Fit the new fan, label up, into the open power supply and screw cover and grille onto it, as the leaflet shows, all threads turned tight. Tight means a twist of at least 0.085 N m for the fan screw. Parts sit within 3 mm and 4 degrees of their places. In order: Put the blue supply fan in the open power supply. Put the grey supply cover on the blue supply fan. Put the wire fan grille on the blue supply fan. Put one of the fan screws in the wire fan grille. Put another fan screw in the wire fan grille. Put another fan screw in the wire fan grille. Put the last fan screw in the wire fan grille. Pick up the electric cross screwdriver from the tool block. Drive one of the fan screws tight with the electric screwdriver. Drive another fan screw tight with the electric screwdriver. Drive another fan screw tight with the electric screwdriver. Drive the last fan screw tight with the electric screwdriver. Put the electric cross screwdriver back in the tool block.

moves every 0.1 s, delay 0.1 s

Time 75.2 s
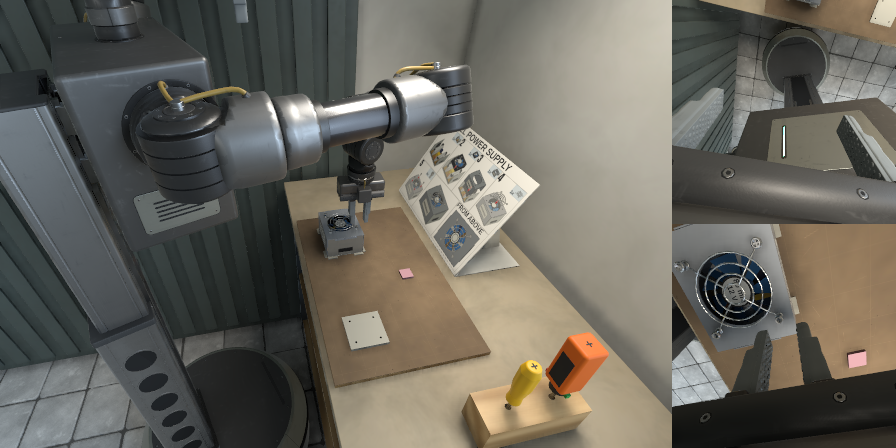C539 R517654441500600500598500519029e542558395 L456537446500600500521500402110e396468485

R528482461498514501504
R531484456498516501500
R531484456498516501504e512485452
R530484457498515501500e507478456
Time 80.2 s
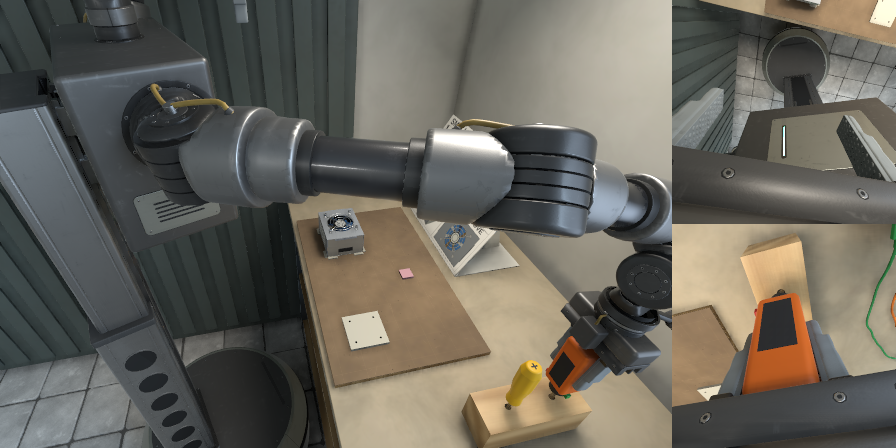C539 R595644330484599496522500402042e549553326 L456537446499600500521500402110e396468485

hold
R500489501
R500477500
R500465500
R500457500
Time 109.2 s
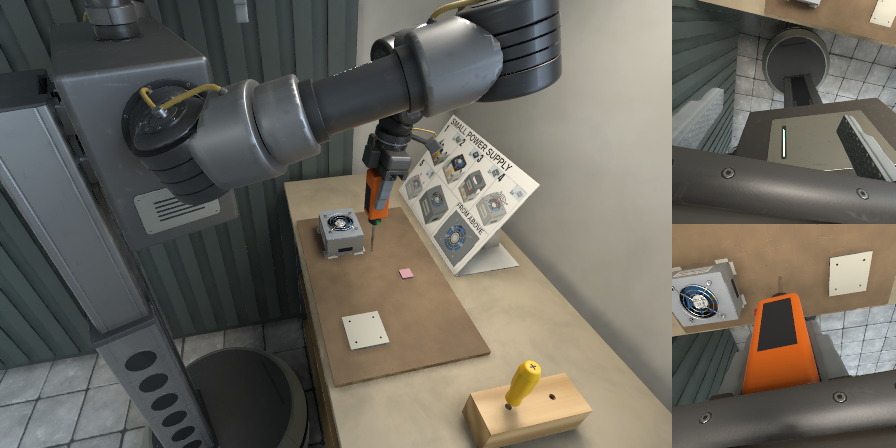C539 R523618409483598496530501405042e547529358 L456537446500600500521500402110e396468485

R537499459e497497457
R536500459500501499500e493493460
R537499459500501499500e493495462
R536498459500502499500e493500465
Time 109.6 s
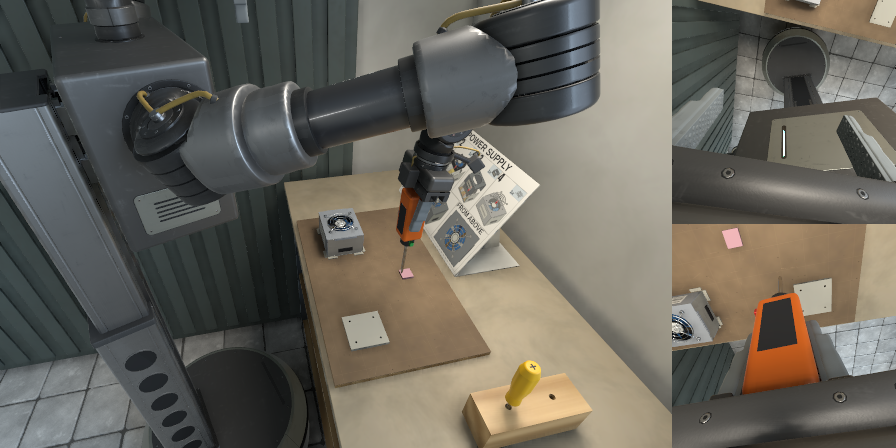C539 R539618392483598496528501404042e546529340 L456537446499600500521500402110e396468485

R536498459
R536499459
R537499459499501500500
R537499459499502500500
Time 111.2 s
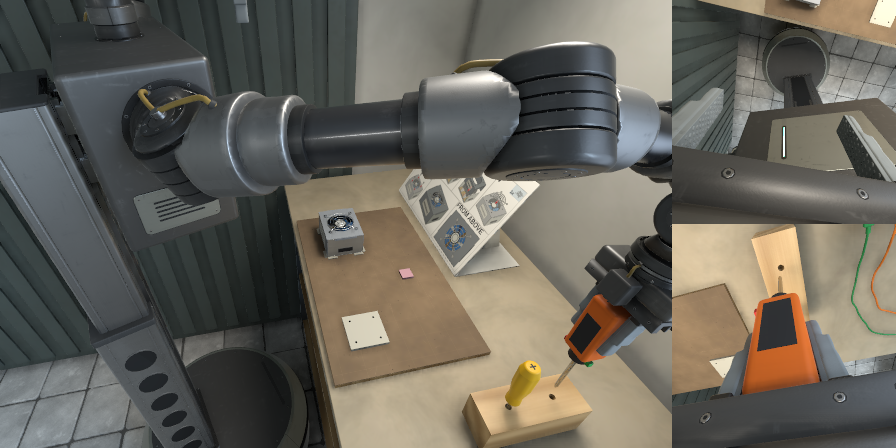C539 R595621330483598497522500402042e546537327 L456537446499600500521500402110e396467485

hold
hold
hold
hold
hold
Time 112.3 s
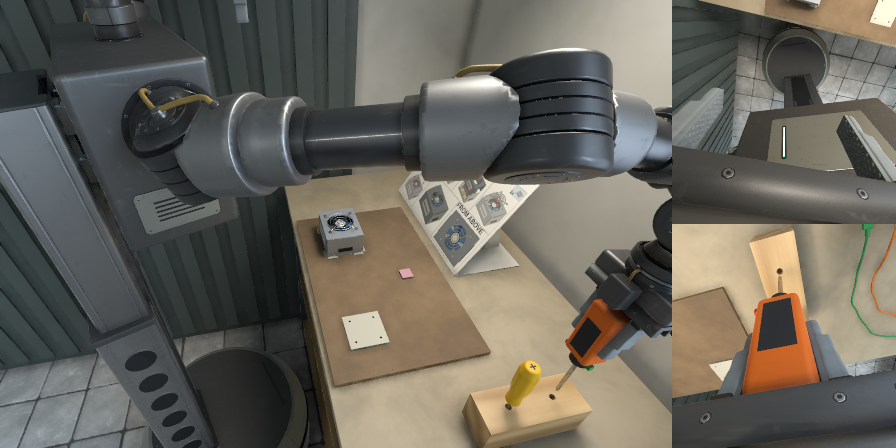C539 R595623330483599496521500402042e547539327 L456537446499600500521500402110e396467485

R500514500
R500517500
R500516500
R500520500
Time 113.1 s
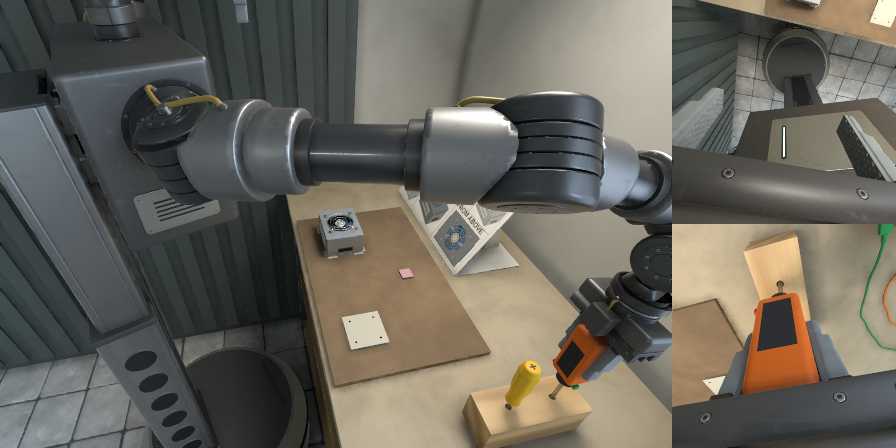C539 R596638330483599496521500402042e548548327 L456537446499600500521500402110e396467485

R499512500e501515500
R499505500
hold
hold
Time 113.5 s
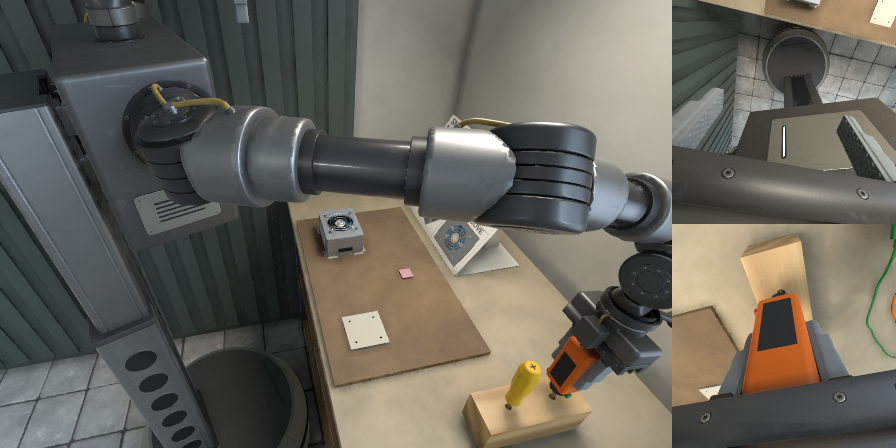C539 R596644330483599496521500402042e549553327 L456537446499600500521500402110e396468485

hold
R500500500500500500522
hold
hold
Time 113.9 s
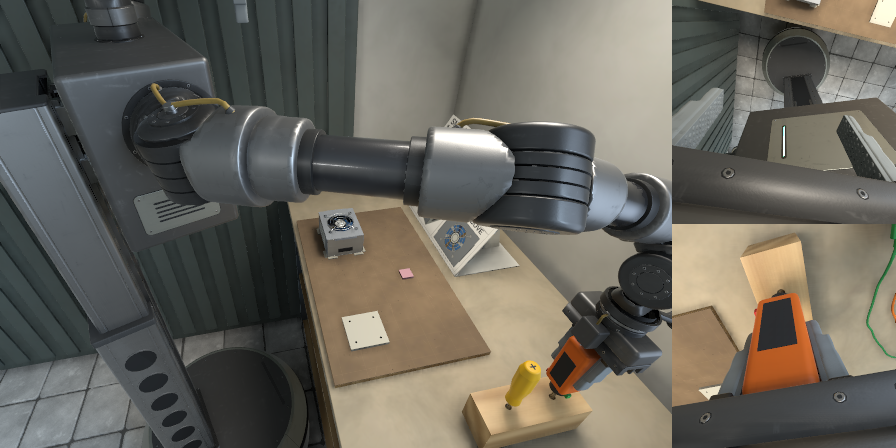C539 R596644330483599497521500402043e549553327 L456537446499600500521500402110e396468485

hold
hold
hold
R500498500
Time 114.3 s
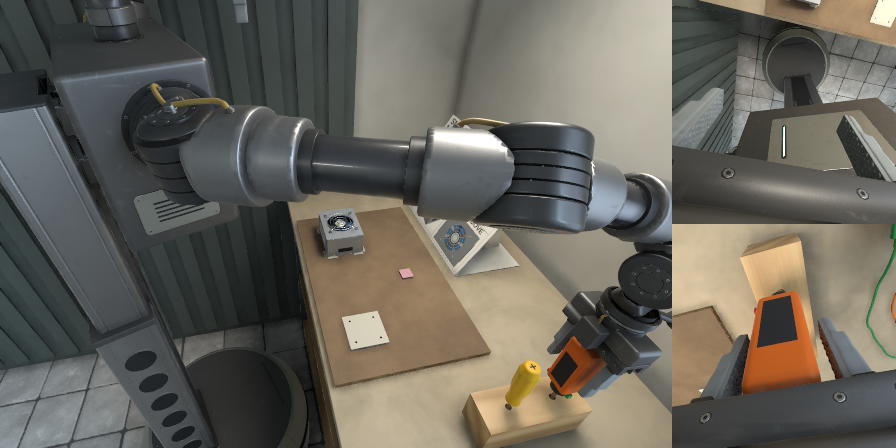C539 R596644330483599496521500402064e549553328 L456537446499600500521500402110e396468485

R499490500
R499480500
R500469500
R499462500
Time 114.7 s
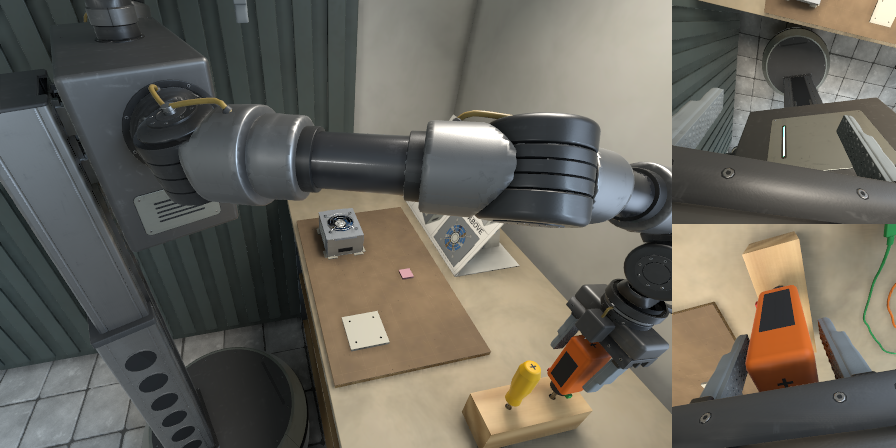C539 R596638330483599496521500402064e549551327 L456537446499600500521500402110e396468485

R495459502
R489461502
R480471503
R473482504
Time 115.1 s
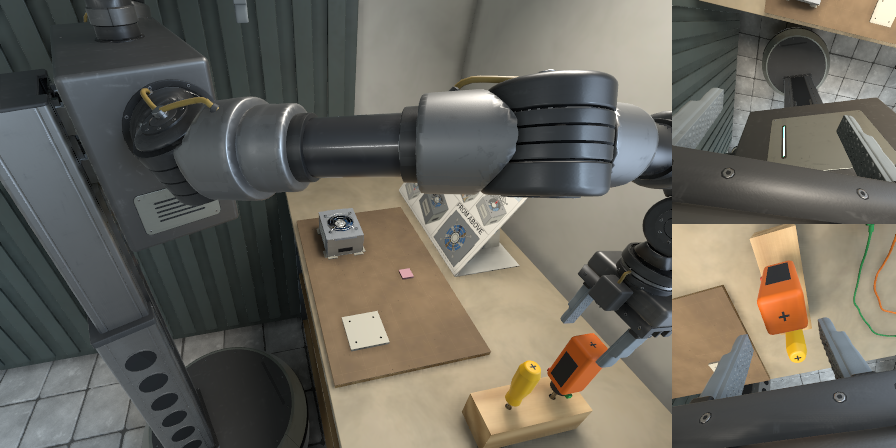C539 R593622331484599496521500402064e546541324 L456537446499600500521500402110e396468485

R475489503
R481493503
R490496503
hold
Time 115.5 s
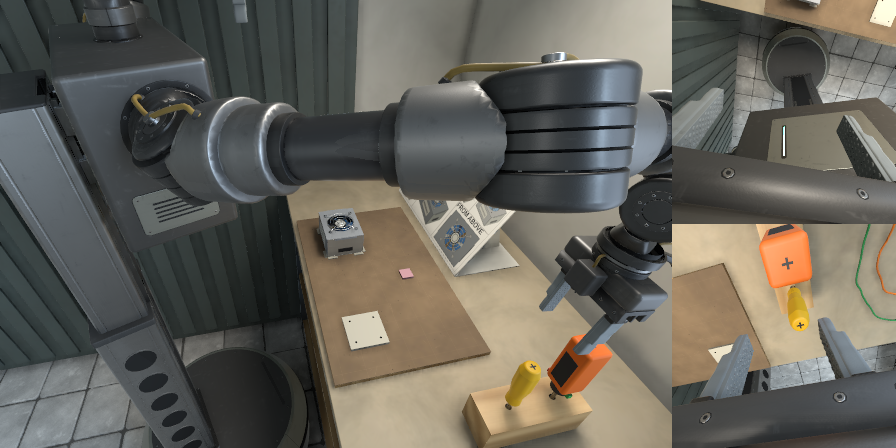C539 R583618332484599496521500402064e541535313 L456537446499600500521500402110e396468485

hold
hold
hold
hold
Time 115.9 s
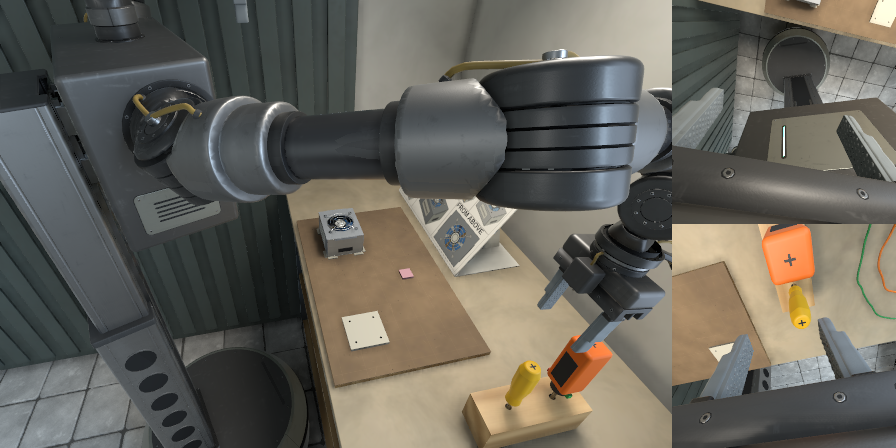C539 R583618332483599496521500402064e540535312 L456537446499600500521500402110e396468485

R499500499
hold
hold
hold
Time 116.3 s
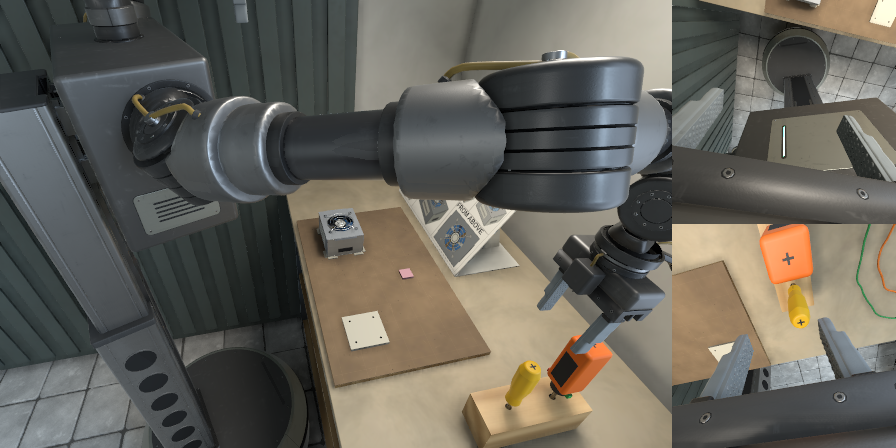C539 R583618332483599496521500402064e540535312 L456537446499600500521500402110e396468485

hold
hold
hold
hold
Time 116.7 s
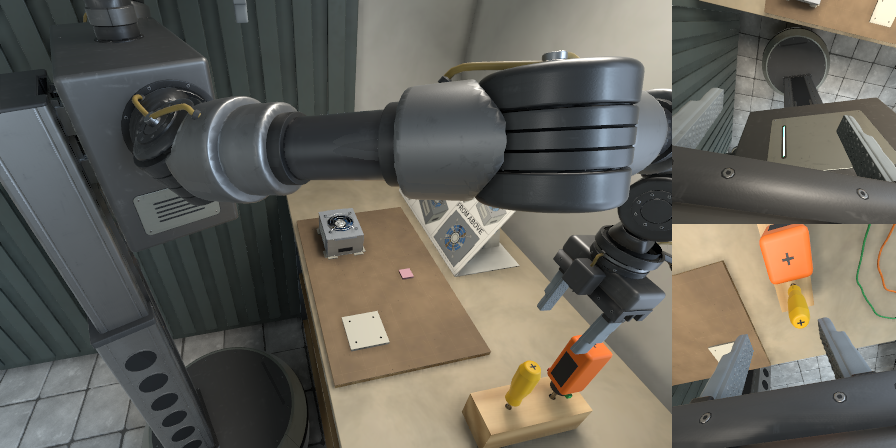C539 R583618332483599496521500402064e540535312 L456537446499600500521500402110e396468485

hold
hold
hold
hold
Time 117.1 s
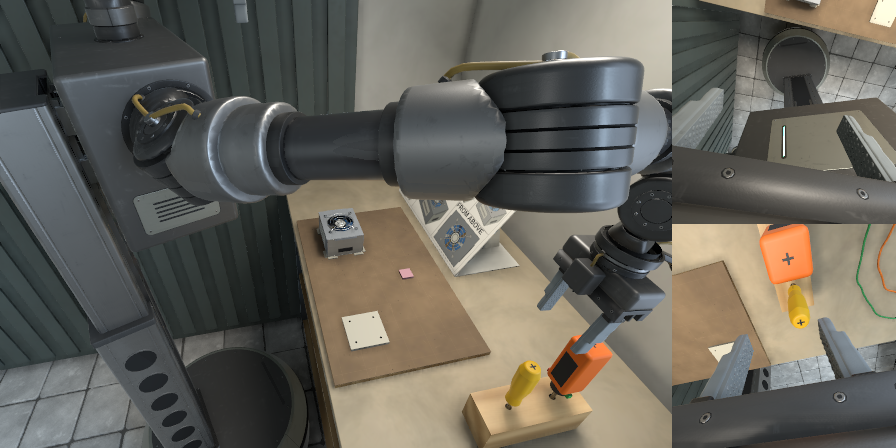C539 R583618332483599496521500402064e540535312 L456537446499600500521500402110e396468485

done
